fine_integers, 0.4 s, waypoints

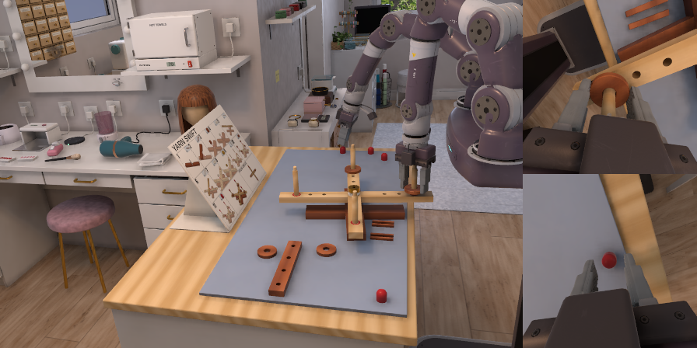R 483 -485 63, 25 -5 -97, -18 -98 1, 37. L 232 -7 103, -1 0 -100, 87 -50 -1, 50. Base. Camera 269 1273 703, 28 -88 -40, -96 -26 -8
48348,-48512,6292,30753,-2704,3922,3740,23159,-721,10279,-27153,-15644,135,4987,0,0,0

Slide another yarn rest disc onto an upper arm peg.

48324,-48486,6312,30757,-2702,3920,3740,23134,-739,9576,-27196,-15667,121,4008,4,7,5
